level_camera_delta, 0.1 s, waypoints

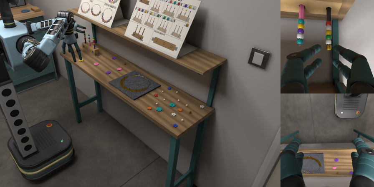R -395 635 1267, 0 100 0, -66 0 75, 112, tips 19 -66 131, 19 66 131, -19 66 131, -19 -66 131. L -476 728 1921, 58 50 64, -74 0 67, 26, tips 18 21 131, 19 -21 131, -19 -21 131, -19 21 131. Base. Camera 1706, 0 58 81, 100 -1 0

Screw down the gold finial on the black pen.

R501500500500500499500m500500500r500500500 L520500484500501499499t500501500i500500500m500500500r500500500 B496521500
